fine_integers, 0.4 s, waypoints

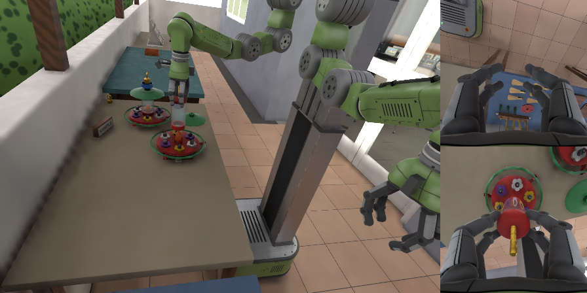R 492 1 238, 0 0 -100, -26 -97 0, 40, tips 18 -28 146, 18 28 146, -18 28 146, -18 -29 146. L 135 655 283, 0 0 -100, -21 98 0, 36, tips 18 26 147, 18 -26 147, -18 -26 147, -18 26 147. Base. Camera 543 874 611, -22 -81 -54, -97 18 13
49215,76,23780,-31104,4127,72,4024,1838,-2845,14573,1842,2778,14584,-1843,2799,14582,-1842,-2871,14609,13526,65479,28309,-3260,31205,5,3616,1842,2617,14684,1842,-2599,14706,-1842,-2639,14660,-1842,2613,14687,0,0,0

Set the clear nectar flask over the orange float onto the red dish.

48794,194,22511,-31194,4140,-51,2551,1843,-1491,14172,1942,775,13985,-1742,795,13983,-1792,-825,14009,13544,65450,28321,-3260,31212,20,3617,1842,2610,14686,1842,-2646,14706,-1842,-2648,14655,-1842,2584,14678,-14,2,2
